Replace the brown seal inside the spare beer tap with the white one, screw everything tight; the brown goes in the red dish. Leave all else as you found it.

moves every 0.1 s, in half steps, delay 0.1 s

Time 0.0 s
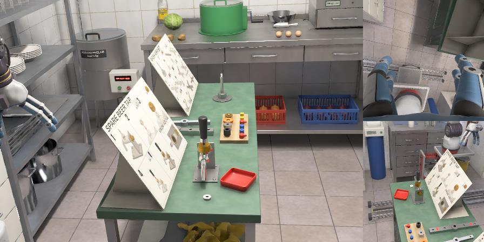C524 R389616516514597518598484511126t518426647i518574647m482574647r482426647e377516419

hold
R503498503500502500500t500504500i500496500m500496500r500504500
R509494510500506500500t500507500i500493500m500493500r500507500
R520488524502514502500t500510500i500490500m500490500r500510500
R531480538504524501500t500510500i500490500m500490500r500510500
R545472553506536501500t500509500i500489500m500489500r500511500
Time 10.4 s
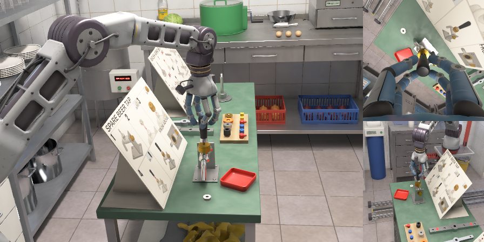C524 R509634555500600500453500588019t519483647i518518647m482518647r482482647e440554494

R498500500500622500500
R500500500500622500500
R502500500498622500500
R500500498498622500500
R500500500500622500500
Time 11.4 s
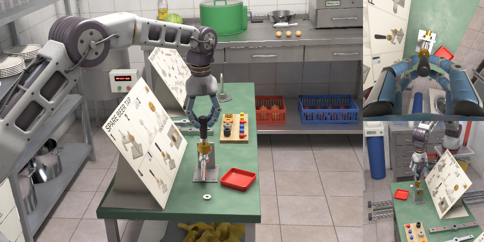C524 R509634555500600500600500491019t519483647i518518647m482518647r482482647e440554494

R500500500500622500500
R500500500500622500500
R500500500498622500500
R500500500498622500500
R500500500498622500500
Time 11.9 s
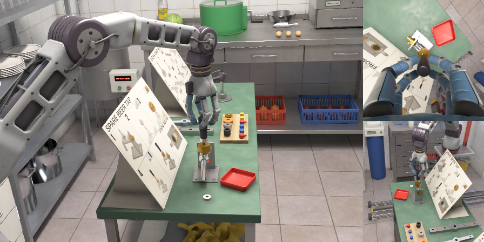C524 R509634555500600500539500408019t519483647i518518647m482518647r482482647e440554494

R500500500500622498500
R500500500500610498500
R498500500500586500500
R500500500500556500500
R500500500500526500500
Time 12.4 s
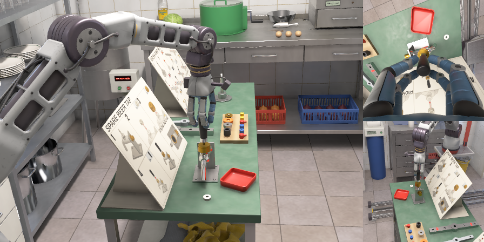C524 R509634555500600501450501413019t519483647i518518647m482518647r482482647e439554493

hold
hold
hold
Rt500503500i500497500m500497500r500504500
Rt500505500i500495500m500495500r500506500
Rt500505500
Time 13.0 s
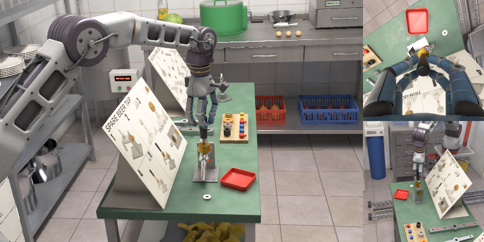C524 R509634555500600501445501417015t519485647i518516647m482516647r482485647e439553493

R500500502500498500500t500505500i500495500m500495500r500506500
Rt500505500i500495500m500495500r500506500
Rt500505500i500495500m500495500r500506500
Rt500503500i500499500m500495500r500506500
R500500500500496500500t500499500m500495500
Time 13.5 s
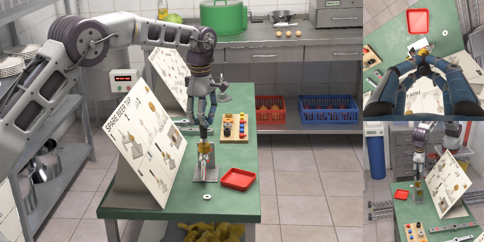C524 R509634555500600501446501416004t519491647i518511647m482509647r482493647e439554493

R500500500500488500500t500502499i500497499m500498499r500503499
R500502498500474500500t500514493i500479490m500483491r500518490
R500502500500454500500t500523487i500467481m500471482r500530480
R500500500500432500500t500523487i500468480m500470480r500531479
R500498500500406500500i500471482m500471482
